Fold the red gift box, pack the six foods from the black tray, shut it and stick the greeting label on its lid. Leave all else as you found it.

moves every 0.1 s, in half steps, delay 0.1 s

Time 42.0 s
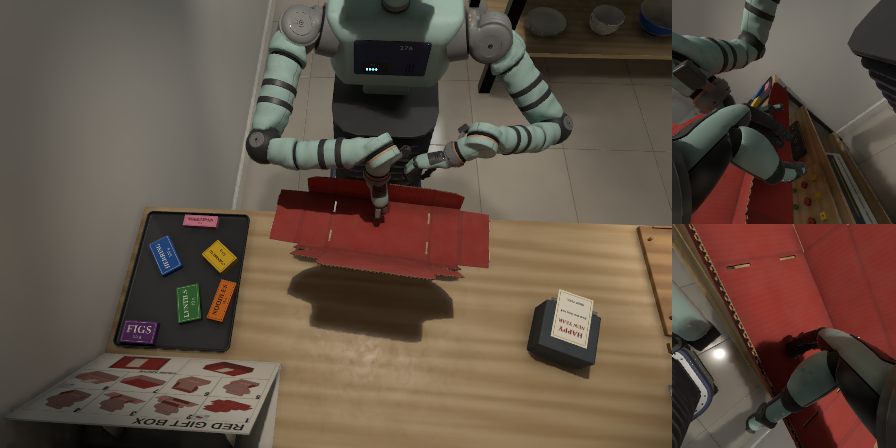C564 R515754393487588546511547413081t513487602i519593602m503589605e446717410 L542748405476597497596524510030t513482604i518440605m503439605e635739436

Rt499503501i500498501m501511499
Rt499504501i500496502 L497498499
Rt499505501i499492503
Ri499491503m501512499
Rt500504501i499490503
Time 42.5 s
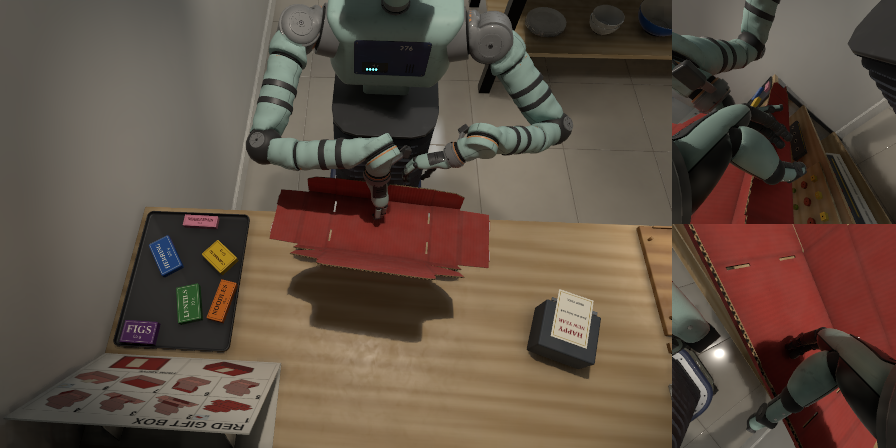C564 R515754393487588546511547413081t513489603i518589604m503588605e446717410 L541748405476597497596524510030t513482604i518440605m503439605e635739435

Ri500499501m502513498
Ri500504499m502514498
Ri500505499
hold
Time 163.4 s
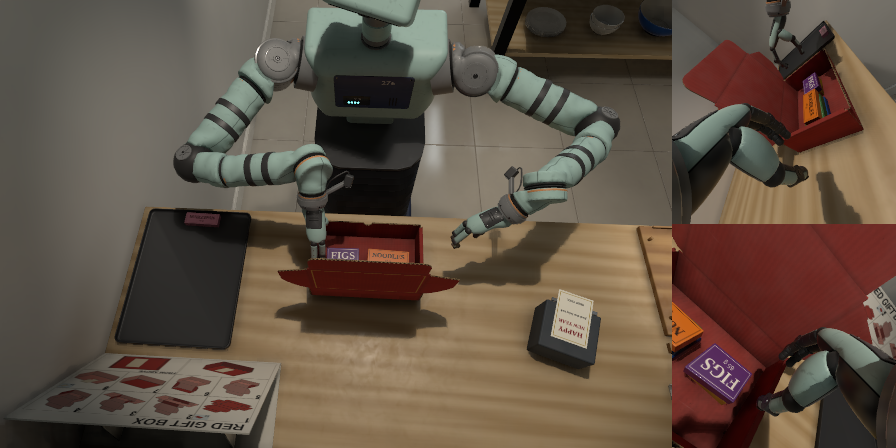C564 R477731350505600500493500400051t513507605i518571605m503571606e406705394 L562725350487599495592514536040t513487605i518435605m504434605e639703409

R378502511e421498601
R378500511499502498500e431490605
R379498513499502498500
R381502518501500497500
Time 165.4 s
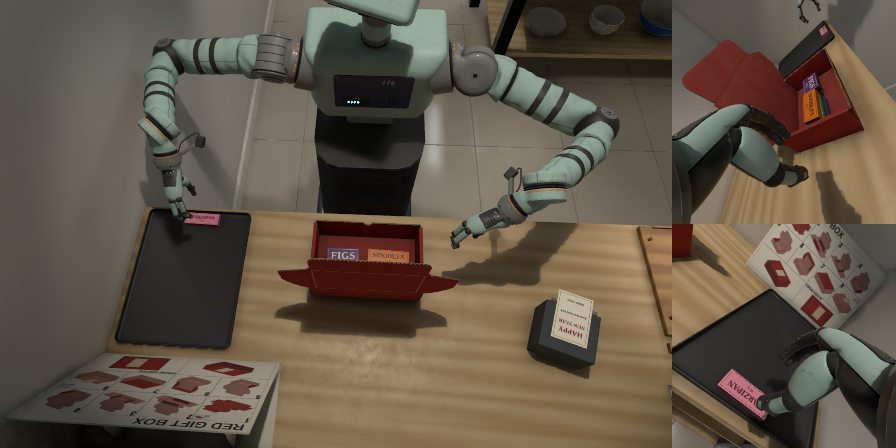C564 R398736381513599499491500400051t513507605i518571605m504571606e382707476 L562725349487599495592514536040t513487605i518435605m504434605e639703408

R502498504
hold
hold
R504534500t500502500i500498500m500498500
R506570499500502500500t500505500i500495500m500495500
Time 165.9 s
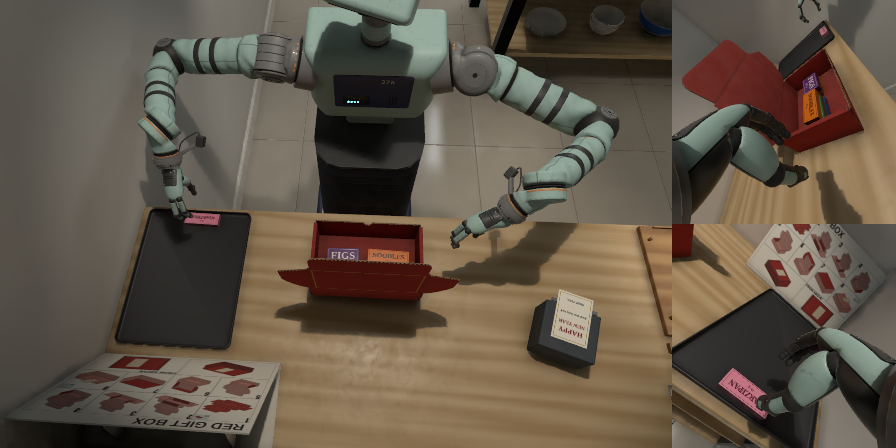C564 R398737382513599499491500400051t513507605i518571605m504571606e382708477 L562725349487599495592514536040t513487605i518435605m504434605e639703408

R504570500
R503556501t500501500i500499500m500499500
R503548501t500508499i500495499m500497499e511536500
R503538501t500501500i500499500m500499500e511534500
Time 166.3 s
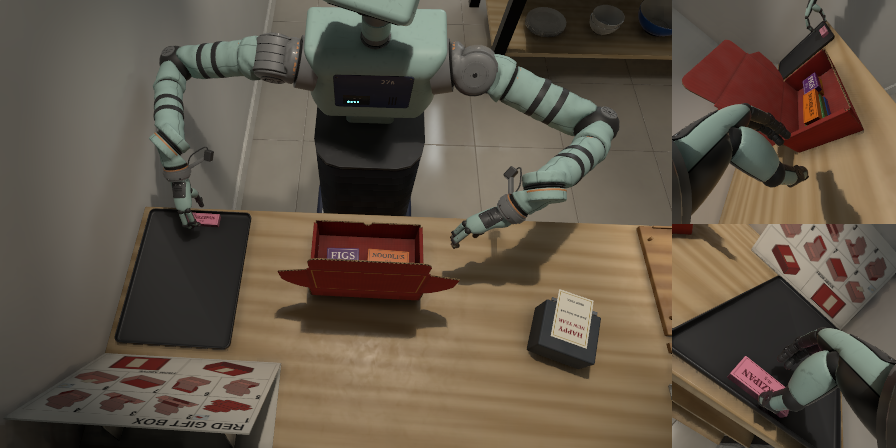C564 R399751381513599499490500400043t513511605i518567605m504567606e384715477 L562725350487599495592514536040t513487605i518435605m504434605e639703408

R500520496t500507499i500495499m500496499
R499504492t500498500i500502500m499500500
R498502490m500501500
R500500489
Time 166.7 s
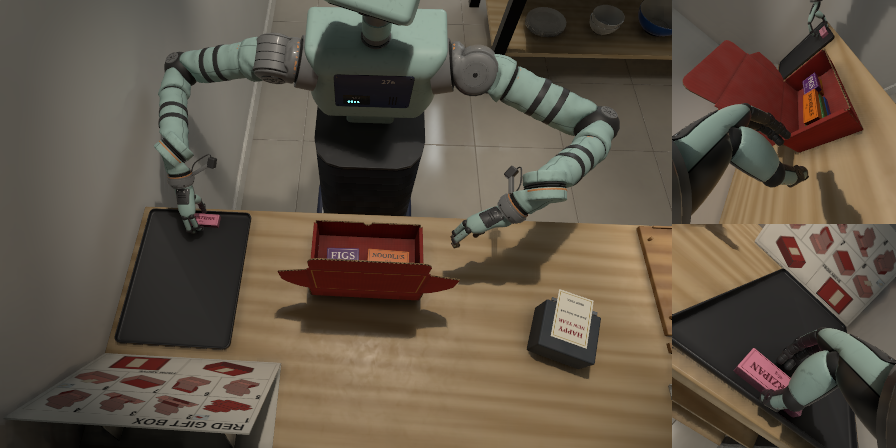C564 R399757380513599499490501400038t513514604i518564605m503565605e385719476 L562725350487599495592514536040t513487605i518435605m504434605e639703408

R499498494m500501500
R499498498
R501498502
hold
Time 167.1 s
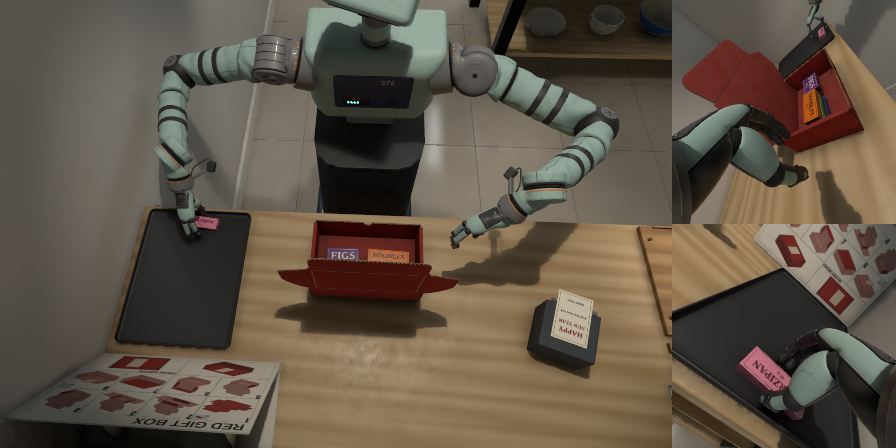C564 R399758378513599499490500400041t513513604i518566605m504566605e384719475 L562725349487599495592514536040t513487605i518435605m504434605e639703408

hold
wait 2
Rt500503500i500498500m500498500
Rt500505500i500495500m500495500
hold
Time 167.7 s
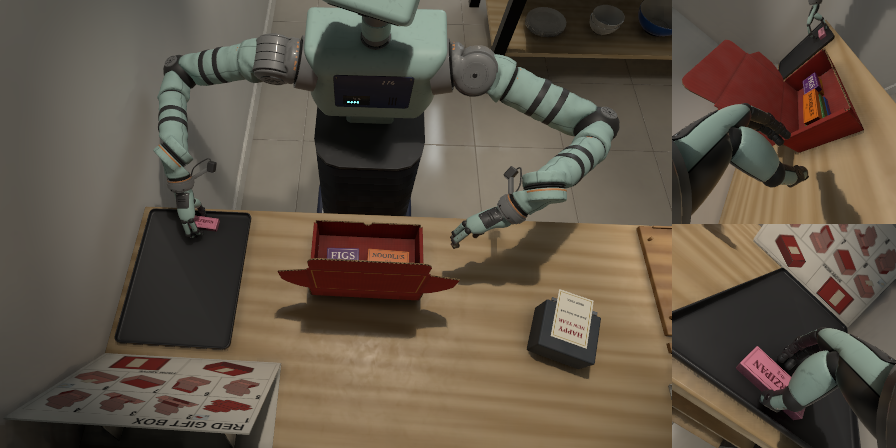C564 R399758378513599499490500400039t513513604i518565605m503565605e385720475 L562725350487599495592514536040t513487605i518435605m504434605e639703408

Rt500504500i500496500m500495500
Rt500504500i500496500m500495500
Ri500496500m500495500
Rt500499500i500501500m500498500
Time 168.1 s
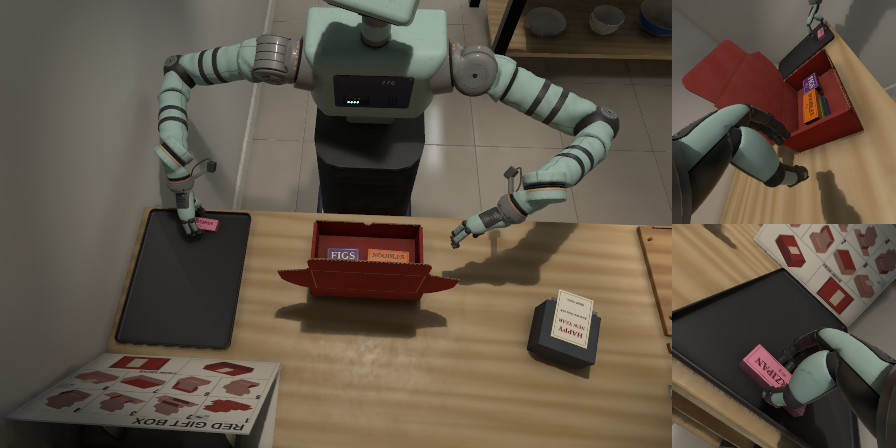C564 R399758378513599499490500400029t513517605i518560605m503559605e385720475 L562725350487599495592514536040t513487605i518435605m504434605e639703408

Rt500506499i500497500
Rt501514497i499493499m500497499
Rt501520495i499489497m500495498
hold
Rt501519495i500487497m500492498
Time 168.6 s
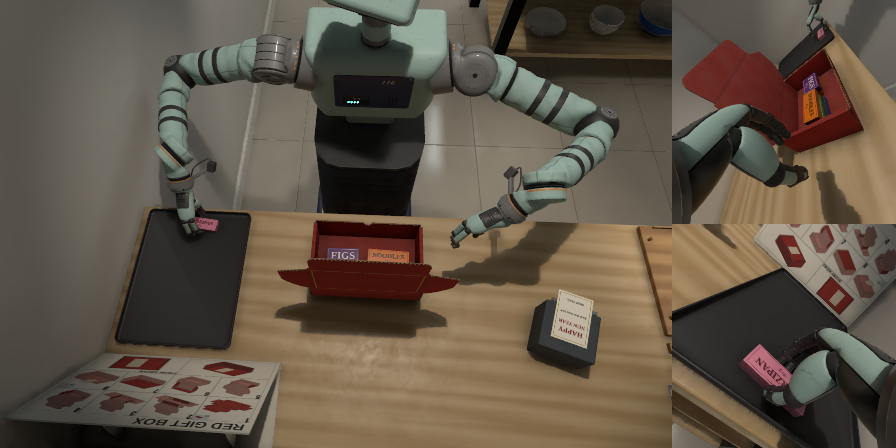C564 R399758378513599499490500400027t513519604i517559605m503559605e385720475 L562725350487599495592514536040t513487605i518435605m504434605e639703408

Ri500488497
hold
hold
R501444502
R502394499
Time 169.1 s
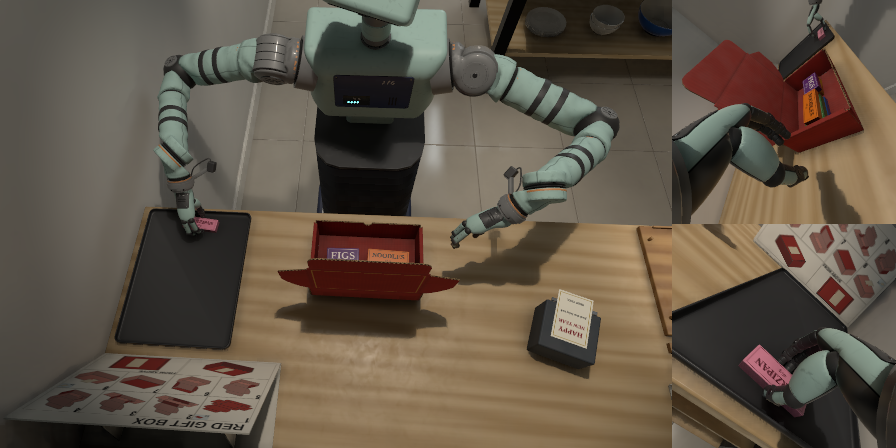C564 R398753378513599499490500400027t513519604i518559605m503558606e383716475 L562725349487599495592514536040t513487605i518435605m504434605e639703408

R514380492
R532392479
R561434455
R583474436500498500500e484420411
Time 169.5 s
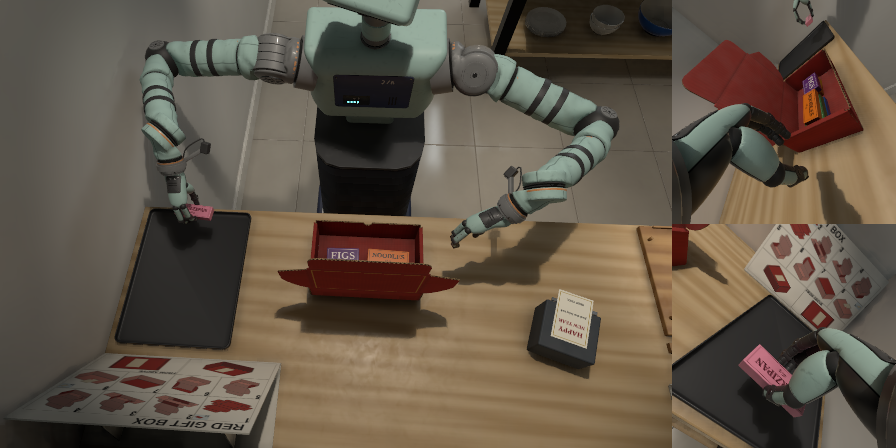C564 R404733374513599499490500400027t513519604i518559605m503558606e380704470 L562725350487599495592514536040t513487605i518435605m504434605e639703408

R577492441e495418417
R561498455e505420432
R548498465e504468441
R552496465e501540434 Le499498498
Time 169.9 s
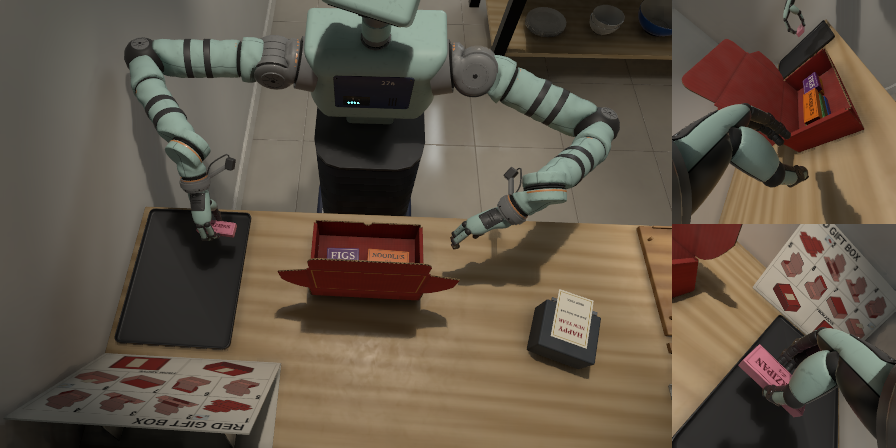C564 R419732362512599500491501400027t513519604i518559605m503558606e379685452 L562725349487599495592514536040t513487605i518435605m504434605e639703408

R580498459e505586408
R607500461499498498500
R621496472
R625492485497498499500
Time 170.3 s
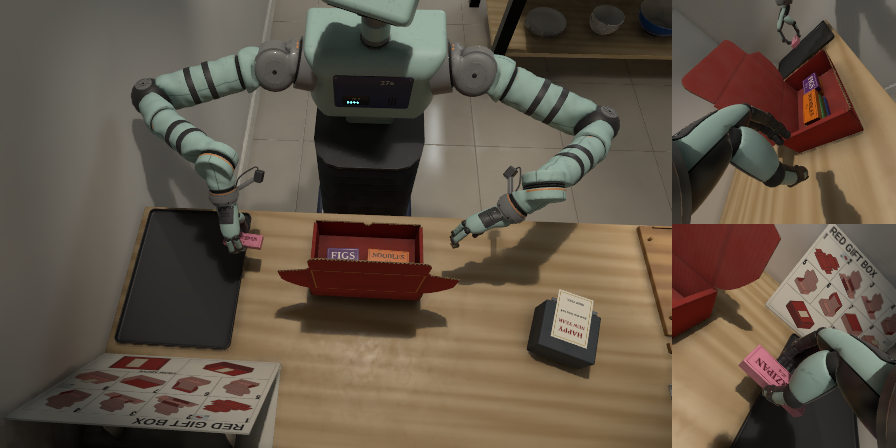C564 R441733353513599500491501400027t513519604i518559605m503558606e383700427 L561725349487599495592514536040t513487605i518435605m504434605e639703408

R626490492
R623490495
R620492494500498500500e579520397
R621494492
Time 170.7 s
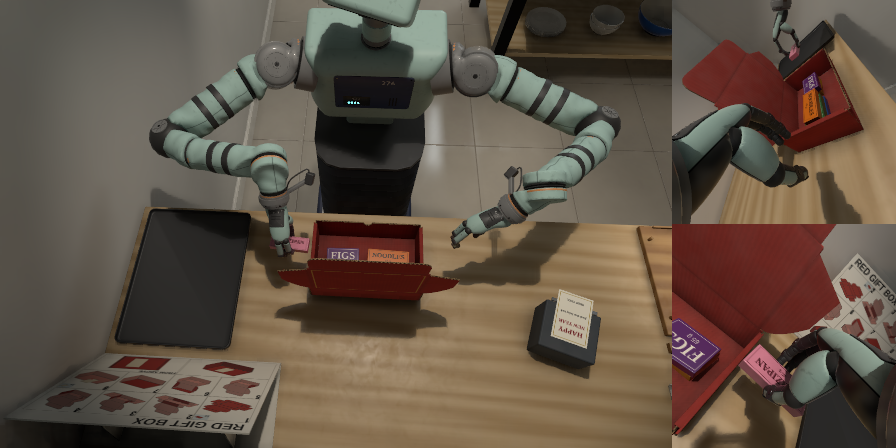C564 R465731351513599499492500400027t513519604i518559605m503558606e393704408 L562725350487599495592514536040t513487605i518435605m504434605e639703409

R622496493499498498500
R608512495
R569554497
R531580501
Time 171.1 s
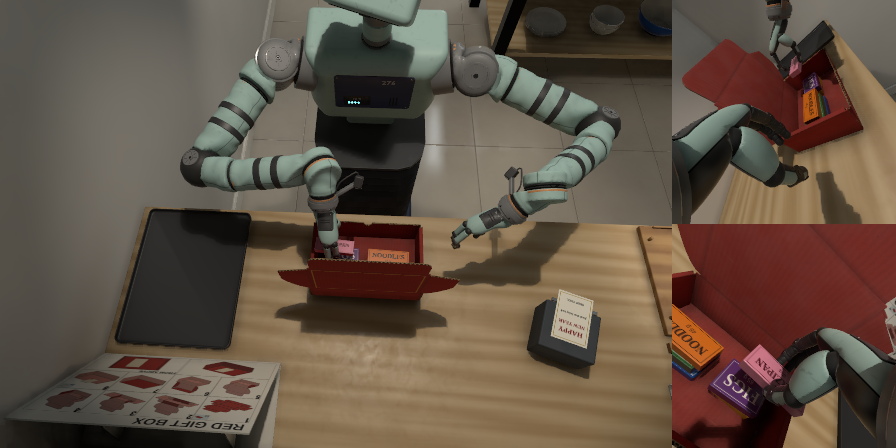C564 R490734349512599499493500400027t513519604i518559605m503558606e413706389 L562725349487599495592514536040t513487605i518435605m504434605e639703409

R506568504
R496542502
R496518502
hold
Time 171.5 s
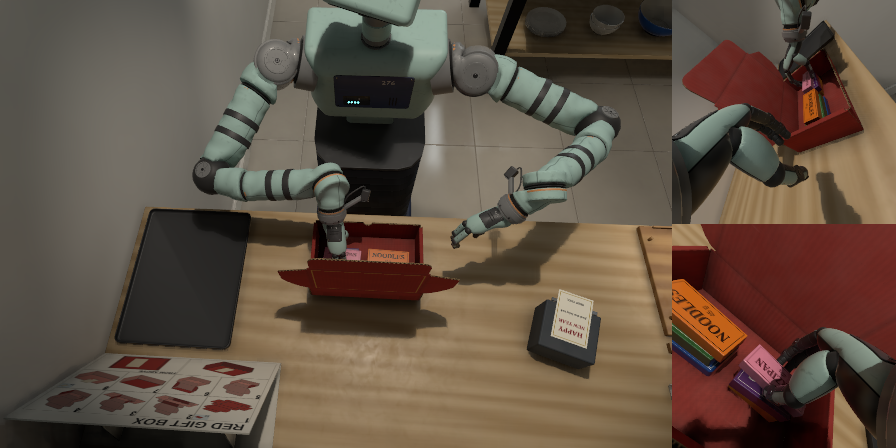C564 R493747349513599499493500400027t513519604i518559605m503558606e417716390 L562725350487599495592514536040t513487605i518435605m504434605e639703409

hold
hold
Rt501513497i500493498m500495498 L489494494493512503500t500503500i500497500m500497500
R499496503t500503500i500498500m500499500 L479492487487524506500t500509500i500491500m500491500
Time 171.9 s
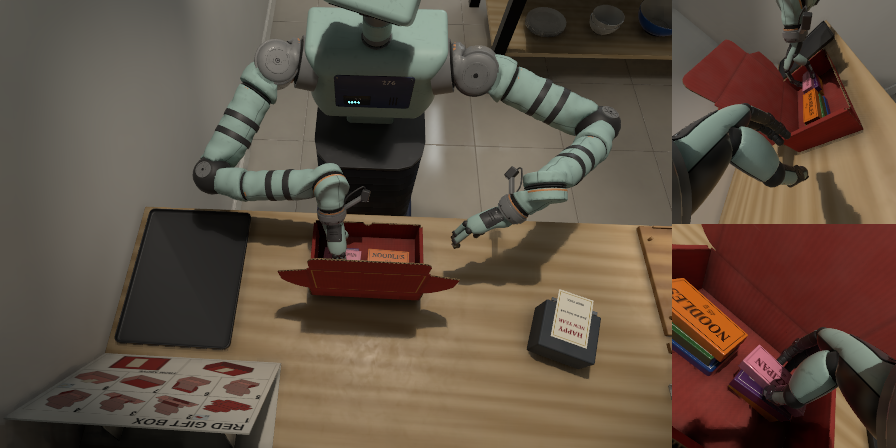C564 R493747349513599499493500400027t513519604i518559605m503558605e416717390 L561725349486599493594516532041t513488605i518434605m504434605e638704408

R499492503t500499500i500501500m500501500 L478494486485526507500t500514500i500486500m500486500
R497482503t500499500i500501500m500501500 L478494486484528507500t500517500i500483500m500483500
R492448506498496501500t500499500i500502500m500502500e491478495 L478492486484528507500t500515499m500485500
R485420507494486501500t500498500i500503500m500503500 L478492486484528507500i500492499
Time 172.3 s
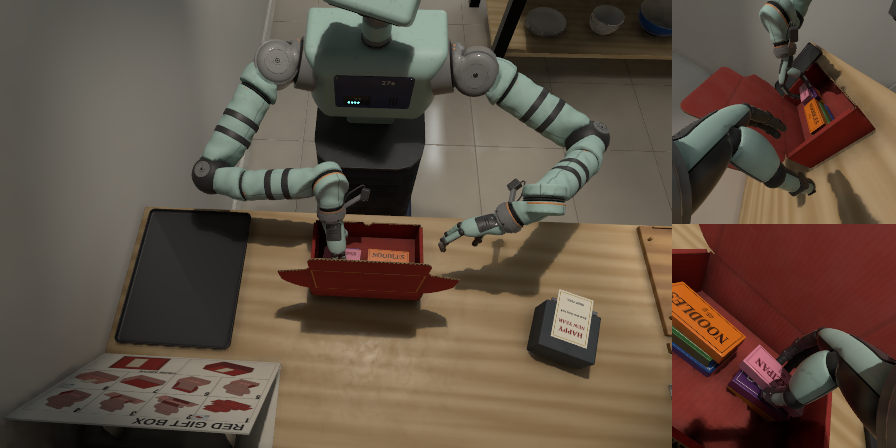C564 R493744350513599499493500400031t513517605i518561605m503560606e416716390 L557724345479597487597523512074t512503605i518417606m504418606e635709404

R476436506487468501500t500493500i500507500m500508500 L478492486484528507500
R471464504482452504500t500489500i500512500m500512500 L476492486484526507500
R466480502477444504500t500485500i500516500m500516499 L476494486485526507500
R461486502477442502500t500483500i500517500m500517499 L477492484485528507500
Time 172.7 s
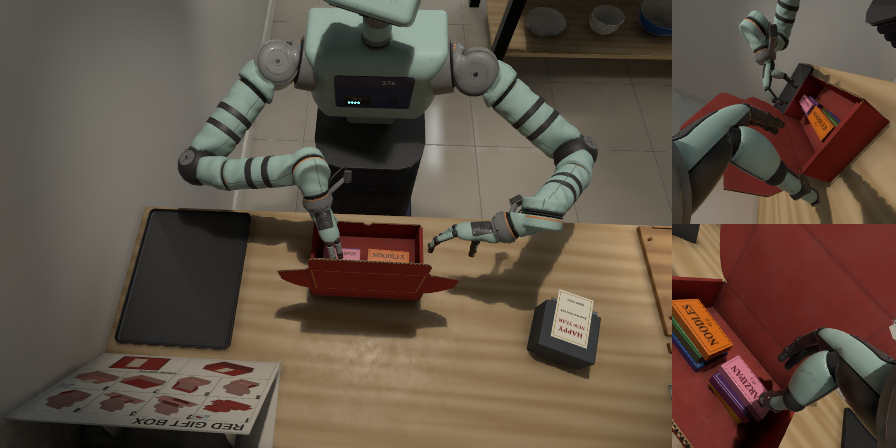C564 R488733350512599492522489403048t513509605i518570605m503570606e409712394 L552723341470593481595528488081t512509604i518413605m504411605e629714398

R461488502477442502500t500484499i500515499m500517500 L477492484484528507500
R461486502477442504500 L478494486484526507500
R461486500477442504500e459504556 L480494485485526507500
R462488499477442504500 L483494486485524507500
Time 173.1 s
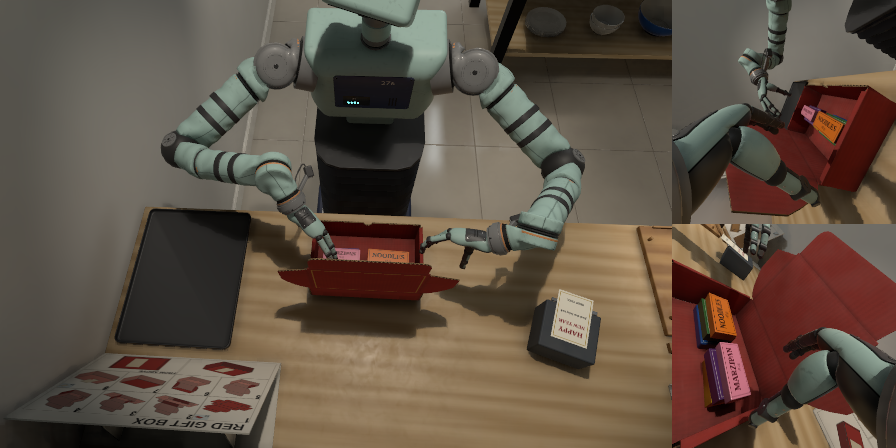C564 R478730350517596480566474429081t513491604i518588605m503589606e394714411 L546722337459588478587531462081t512509604i518413605m504411605e620718390

R462488499475442503500 L488496492491514504500
R462486499475442503500t500499500 L496496500496504502500
R465484496477442504500e498512510
R472484491477442504500e513522490 L502498504500500500500
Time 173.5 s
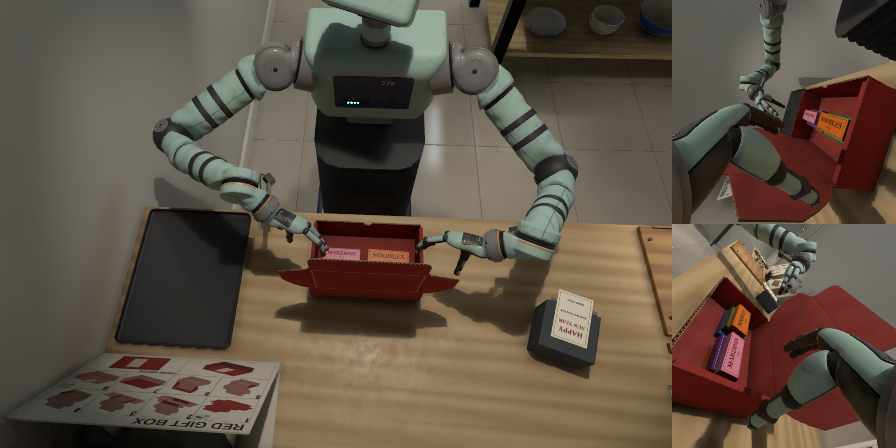C564 R471727349525593472587466464081t512490604i518588605m503589606e390713417 L544721335456587477584531455081t512509604i518413605m504411605e618718389

R482482484477442504500
R488482479476442504500
R493480475476442504500
R497478473478446505500 L501496502
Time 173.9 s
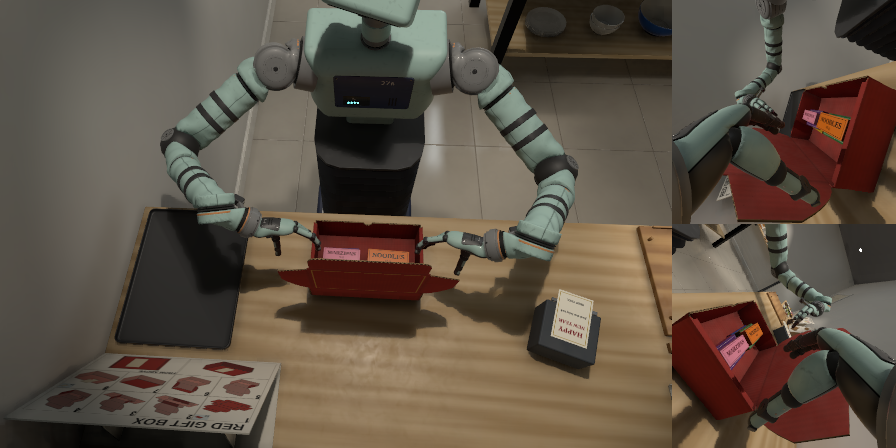C564 R467724344536588469593466511081t512490603i518588605m503589606e394717412 L544722335456587477584531455081t512509604i518413605m504411605e618719389

R500484485486466504500
hold
hold
hold
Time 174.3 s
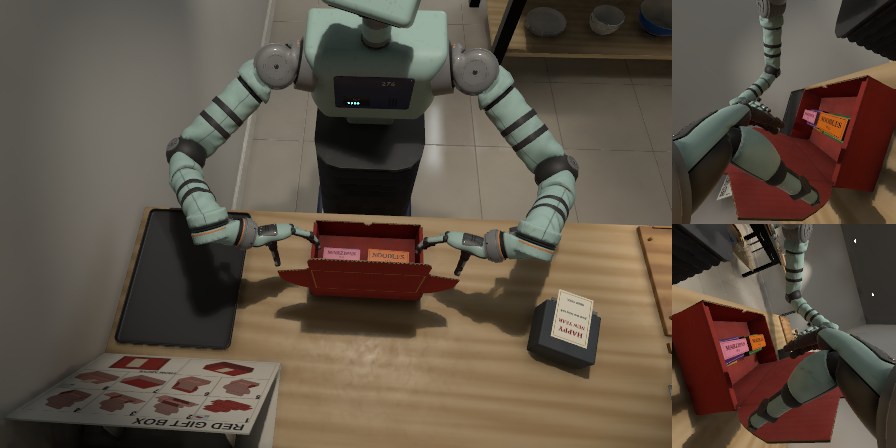C564 R467721341541586470589469533081t512490603i518588605m503589606e399715405 L544721335456587477584531455081t512509604i518413605m504411605e618718389

hold
hold
R500498500
R500498500
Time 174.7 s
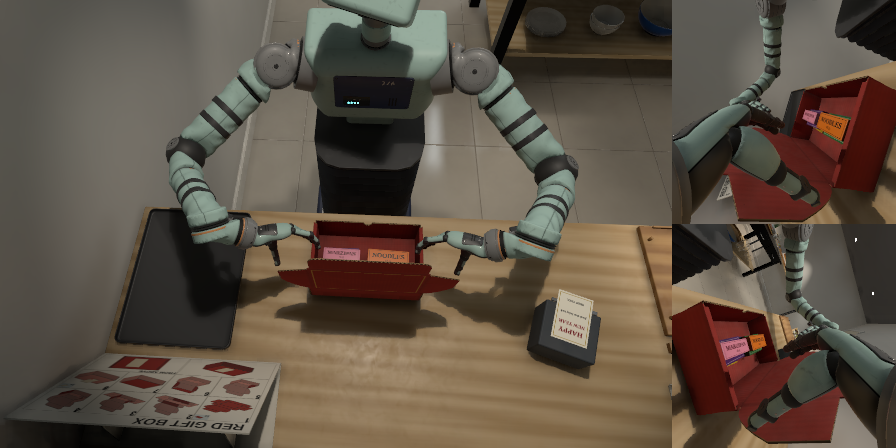C564 R467721341541586470589469533081t512490603i518588605m503589606e399715405 L544721335456587477584531455081t512509604i518413605m504411605e618718388

R500498500
hold
hold
L501496502
R500486504e505494498 L502486504e496490500
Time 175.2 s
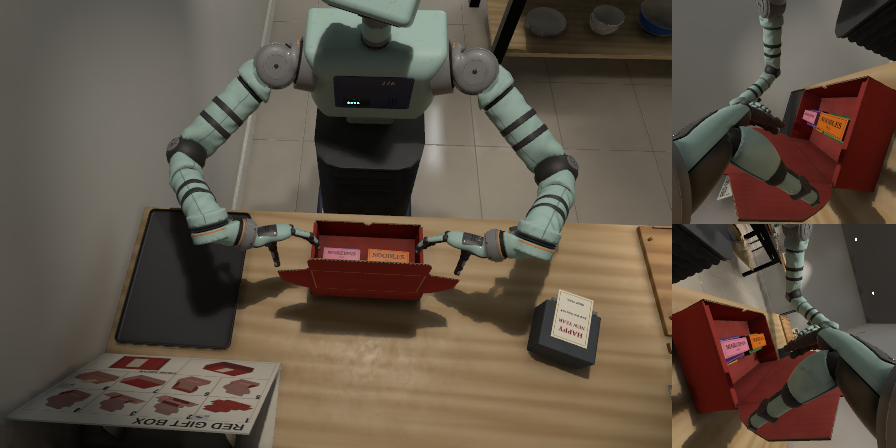C564 R467722341541586470589469533081t512490603i518588605m503589606e399715404 L544721335456587477584531455081t512509604i518413605m504411605e618718388

R500470504e509478500 L500470504e495474502
R501456506498500501500e512462501 L500456504e493456503
R501448506e513456501 L501448506e493448503
R500446504e513454501 L500446504498500501500e491448504
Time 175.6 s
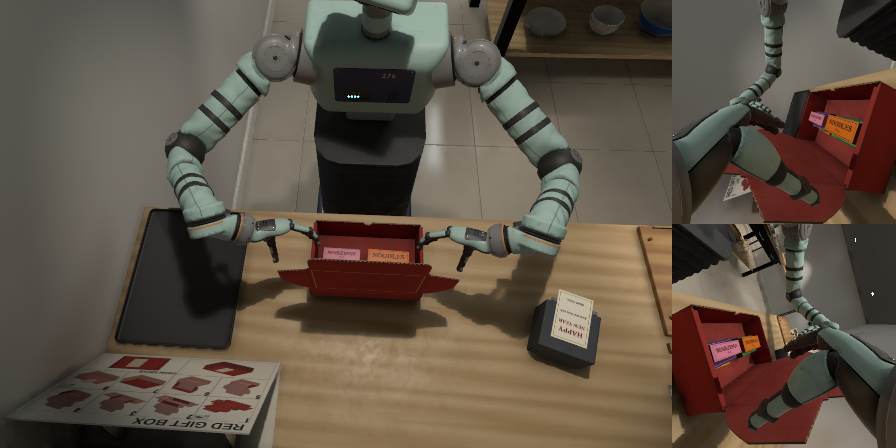C564 R467714341540586470589470533081t512490603i518588605m503589606e400711405 L545714336456587477584531455081t512509604i518413605m504411605e617713389

R501452502e513454501 L500452500e488452503
R500460500e513458501 L500460500e489456505
R500460500e512460501 L501460502e491456504
R500460500e512460501 L501458502e490456502
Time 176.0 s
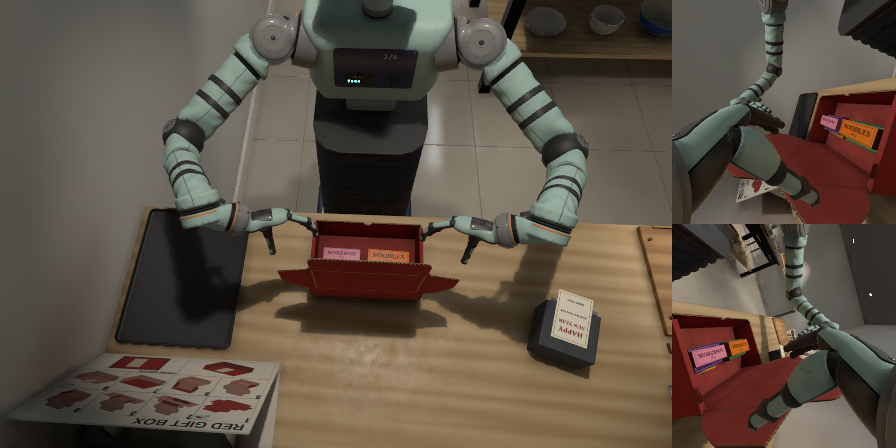C564 R467704341540586470589470533081t512490603i518588605m503589606e403701406 L544704336455586476584531455081t512509604i518413605m504411605e616702390

R501460502e512460501 L501462502e490458502
R499462503500500500500e512460501 L499462503e490458502
R501466502e512464501 L501466502e488460503
R501476502e512470501 L500476500502500499500e488468503
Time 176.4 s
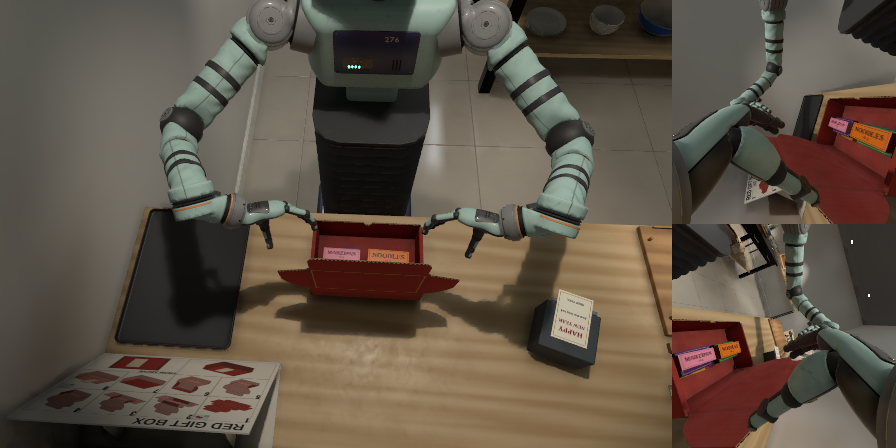C564 R467695341541586470589469533081t512490603i518588605m503589606e405689407 L545695336455586476584531454081t512509604i518413605m504411605e614690392

Re509488500
R500498500 L501498502
hold
R501496502500500500500
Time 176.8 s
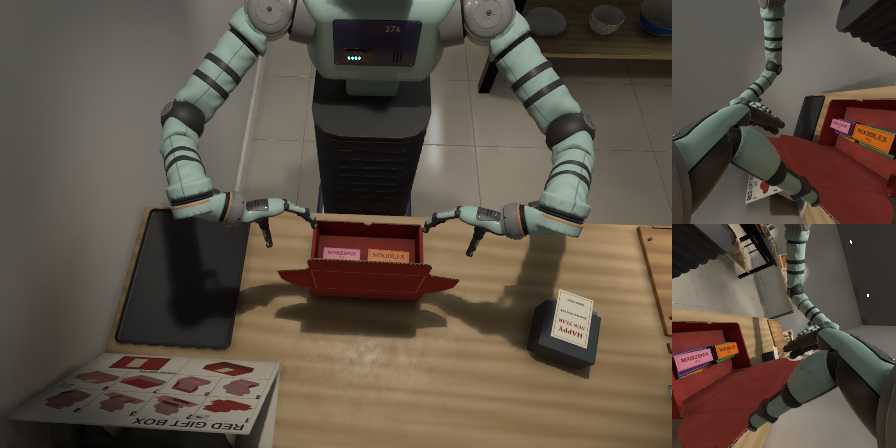C564 R467695341541586470589469533081t512490603i518588605m503589606e406688407 L545694335456587477584531455081t512509604i518413605m504411605e613688392

hold
R499498498 L497498499
R503512472 L492514473
R509530446503500501500 L485532447
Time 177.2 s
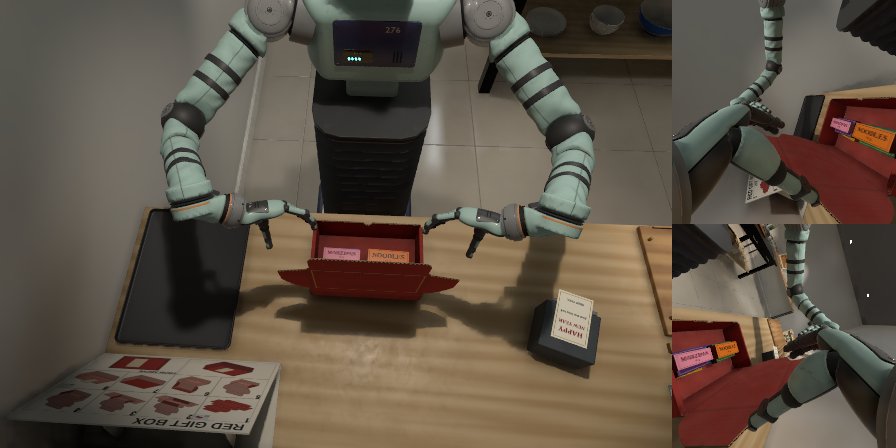C564 R467695339541586470589469533081t512490603i518588605m503589606e406688407 L544695334456587477584531455081t512509604i518413605m504411605e613688392

R514552448 L481552452
R519566465 L477568469499498498500
R520566482498504501500 L477566482497494499500
R520558491498510501500 L479558492497490499500
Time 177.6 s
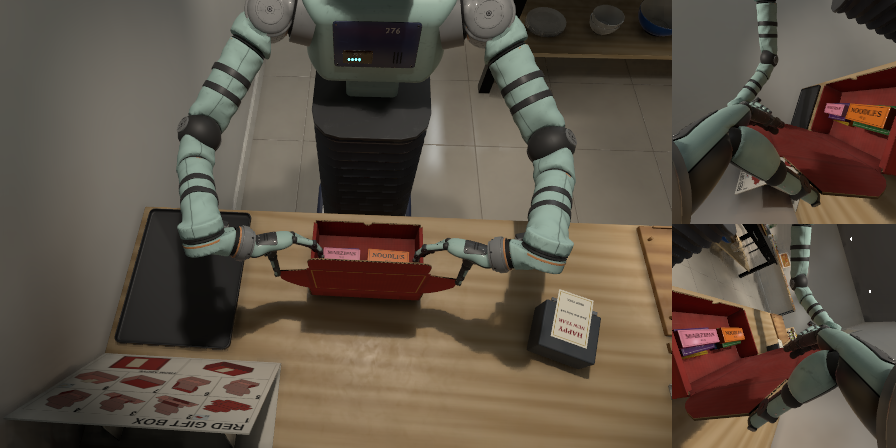C564 R471710329540587472589469532081t512490603i518588605m503589606e417692401 L539710324456587477584531456081t512510604i518413605m504411605e602692388

R514532502499526503500 L486534502497476497500
R510508508497540503500 L492508510498460496500
R509498516499546503500 L492498517501454497500t501500500
R512498517505546502500t502501501m500499500 L491498519504452498500m498501500
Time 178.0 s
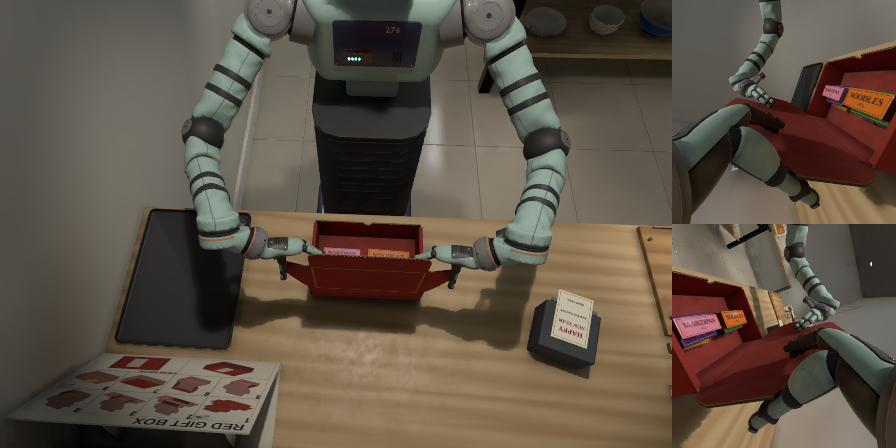C564 R473714330530588462595471508081t511489603i518588605m504589606e413699407 L537714325466588467593528478081t511510603i518413605m505411605e607699394

R516498517509546500500 L487498519508452499500
R523496516509546500500m499499499 L480496520510454498500t503499501
R535496519513544499500t503500500m498500499 L467496524513456499500m497499500
R551496521514538496500 L452496526513462501500
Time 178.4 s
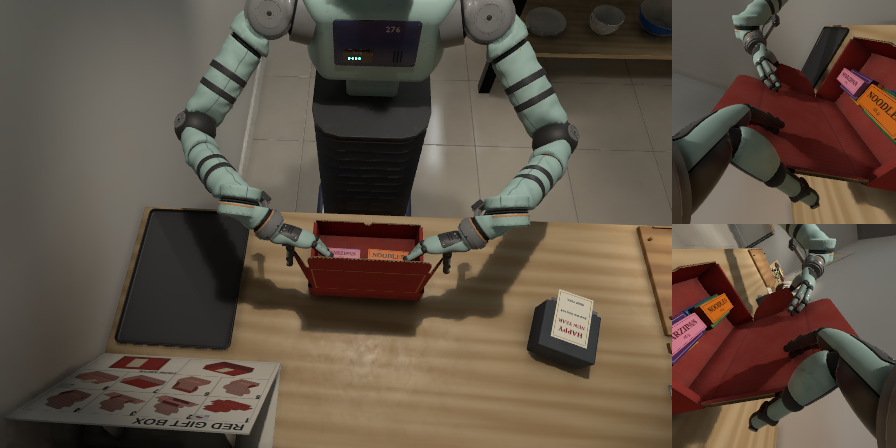C564 R478715333516591462592473473081t512490603i518588605m504587605e409699411 L533714329480591464595527514081t512510603i518413605m505414605e612700397

R566494516513508494500t503501500 L436494524512492503500t503499501m497498500
R570494510511480495500t503501501m499501500 L430494520511520504500m497497500
R544494504505480498500 L455494512507520501500m500499500
R517494503m500500501
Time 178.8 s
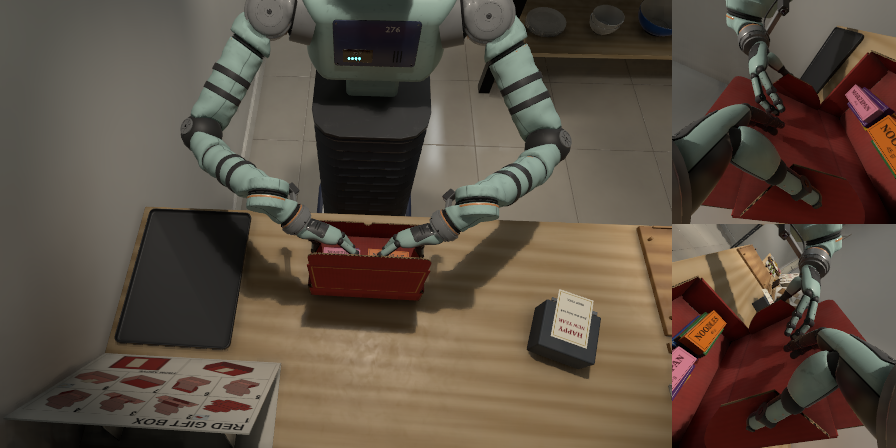C564 R490714335519593470593472474081t514488603i518588605m503588605e414698406 L520714333477593472596527513081t514511603i518413605m502411605e605699393

L498494505t501497501m502500500
R496496506498502501500t501504501 L504496505498498501500
R473498503496514502500m501500500 L526498499496486500500t500497501
R452498500495522502500t500504501 L548498494495478498500t500497501
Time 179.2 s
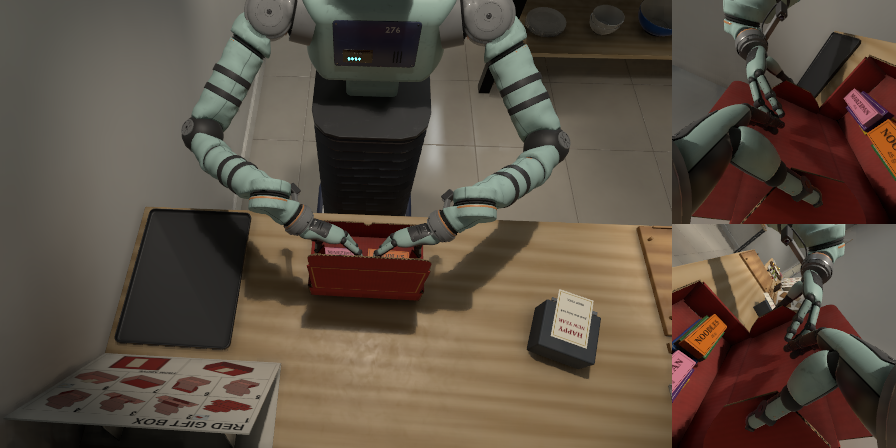C564 R488714336518593468592473471081t514490603i518588605m503588605e413699407 L522714333478593470595527516081t514510604i518413605m503411605e607699394

R442498498490506502500 L558498492490494498500t499497501
R446498496488486503500 L554498489488514499500
R468498497493486503500t499500500 L532498492494514501500t499499500
R491498500t499499500 L509498496t499501500
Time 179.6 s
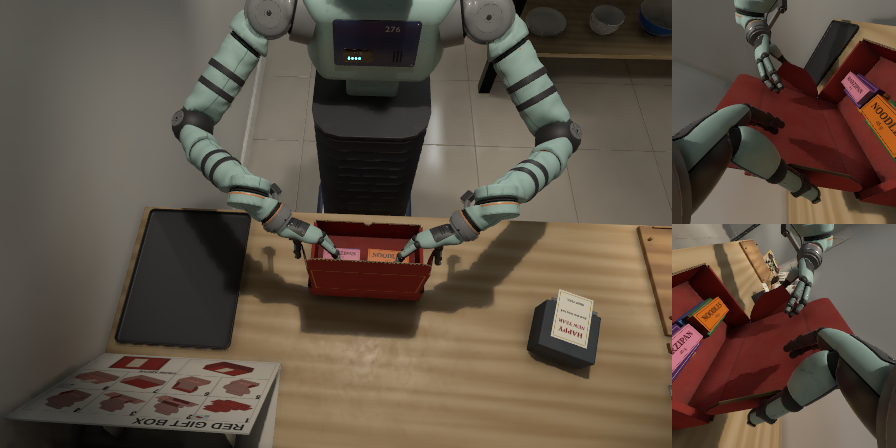C564 R478714334517591462593472475081t514493604i518588605m504588605e407698412 L533714331478591465595528512081t514507604i518413605m504411605e613699398

R498498501500500500500t499498500 Lt499502499
hold
L500496504t500501500
hold
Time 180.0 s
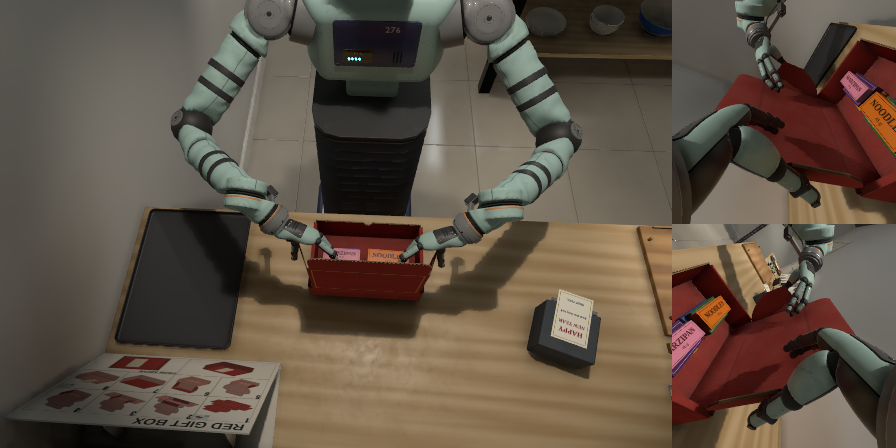C564 R478714334517591462593472475081t513491604i518588605m504588605e407698412 L533714330478591465595528512081t513510603i518413605m504411605e613699398

R500496504
L500498504
L500496504
hold
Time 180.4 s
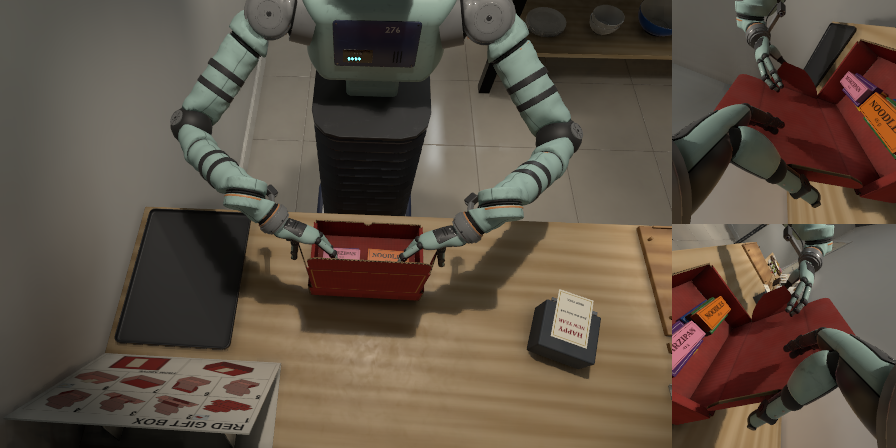C564 R478714335517591462593472475081t513491604i518588605m504588605e407698412 L533714331478591465595528512081t513510603i518413605m504411605e613699398

hold
hold
R497454517t500508501i500492501m500495500 L507456516t500494501i500505501m500505500e510484498
R492412532 L514412531499500498500i500505501m500510500e524460494
R491398535499500503500m500495500 L513398534i500503500m500505500
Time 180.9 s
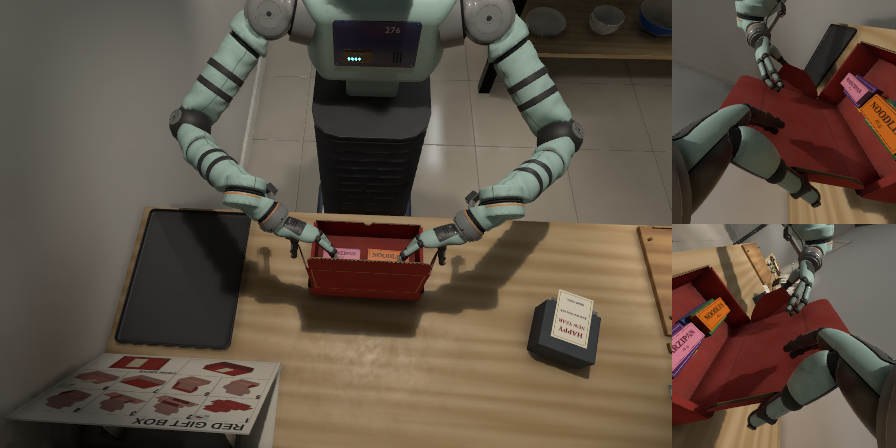C564 R477710336517591462593472475081t513492604i518586605m504587605e406696412 L533710332478591465595528512081t513509604i518414605m504412605e614697398

R496400526498498505500t500504500i500497500m500495500 L506400524496500495500i500499499m500505500
R514410492489498520500m500495500 L486410493486502482500t500498500i500497498
R528426455482500532500t500504500i500498500m500499500 L469428459478502470500t500498500
R524450428484500529500t499500500i500500499m500498500 L467452431480500474500t500498499i500492498
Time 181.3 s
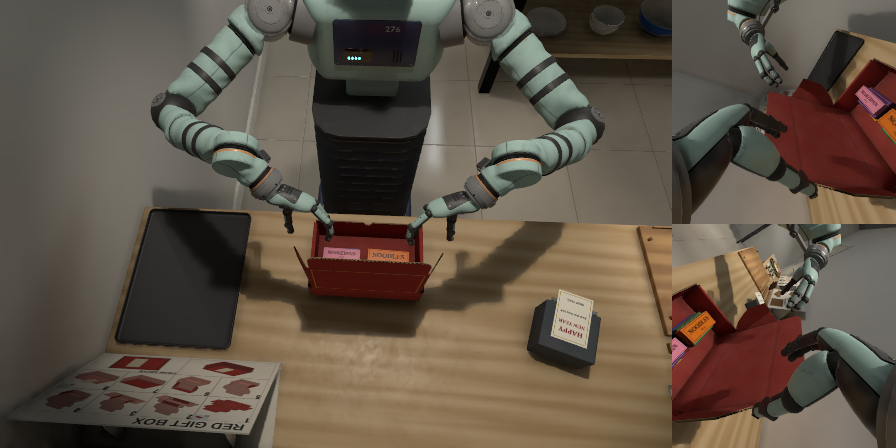C564 R478687338507590456595481477066t513500605i518578606m504580605e406678404 L533688334487590458598519509070t513503605i517421607m504420605e613680389

R514476419489498518500i500501500 L476476421486500482500t500499500i500494498m500501500
R505512434493500510500t500499500i500501500 L487512436t500493501i501500500m500503500
R500538461 L494538463495500498500t500499500i500502500m500501500
R500532504492500501500 L500530504489500500500i500504500
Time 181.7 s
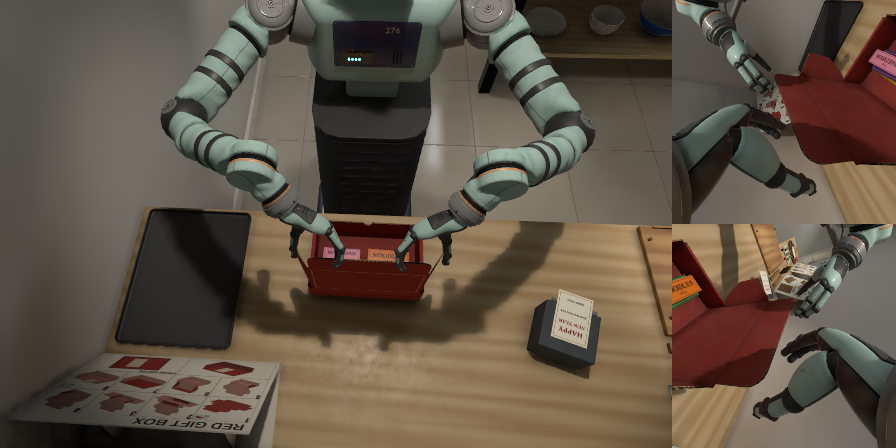C564 R480685322497587451597492478066t512500605i518579605m504579605e414675397 L529685319497587451599508508069t513500605i518416606m504422605e604676384

R504512542485500500500 L504512542486500502500i500502499m500499500
R504504557483500501500e472532530 L504504557485500500500i500502499
R504504557485500500500 L504504557485500500500t500497500i500500501m500501500
R504508553485500500500 L504508553486500502500t500500499i500501500m500499500
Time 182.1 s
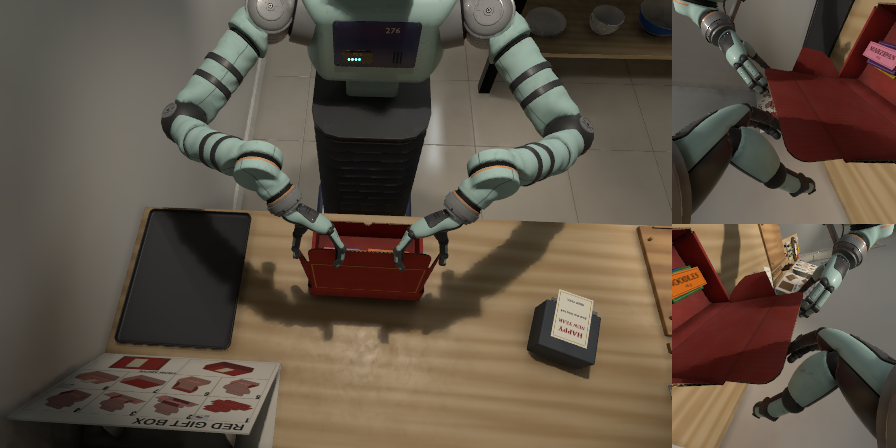C564 R481690328496582443597490479066t513500605i518579605m504579605e410681401 L529690324496582443599509507066t513500605i517421605m504422605e609682387

R503510551486500502500 L503510551486500502500t500501500e523532527
R503510551486500502500 L503512551485500500500m500499500
R503510551486500502500i501499500 L503512551485500500500t500501500i501501499
R504512549489498500500 L504512549489500500500
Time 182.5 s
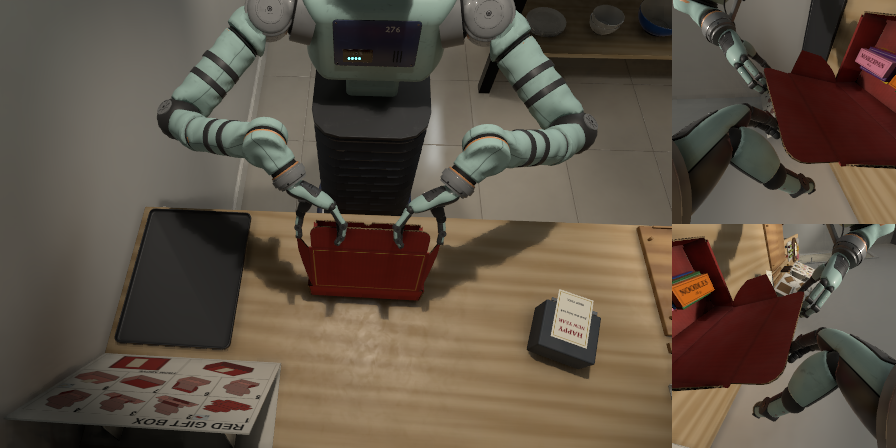C564 R482692340495574433597488480066t513500605i517579605m504579605e403688410 L530692337496573432599512506066t513500605i517422605m504421605e616690395

R504514542494498501500 L504512542494500501500
R503516536498500501500 L501514537
R502516530504500500500 L501518530504502498500i501499500
R503518527512500501500 L501518526512502497500
